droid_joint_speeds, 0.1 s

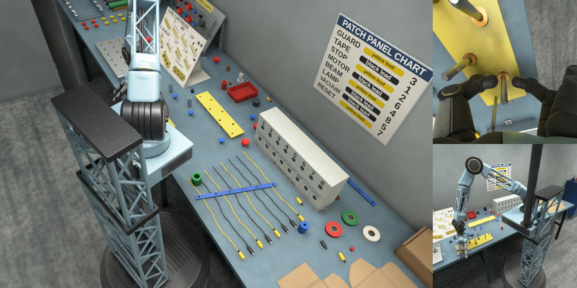R joints -48 54 15 108 -30 21 -60, 363 536 22, -2 2 -100, -81 58 3, 26, tips 0 -26 158, 30 122 160, 0 24 160, -30 120 161. Torso joints 672. Base. Camera -343 -671 1228, 49 43 -76, 71 -70 6

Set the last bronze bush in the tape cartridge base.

[0.06, -0.17, 0.09, 0.05, 0.05, 0.15, -0.03, 0.83, 0.000, 0.000, 0.000, 0.000, 0.000, 0.000, 0.000, 0.000, 0.000, 0.000, 0.000, 0.000, 0.001, 0.000, 0.000, 0.00]
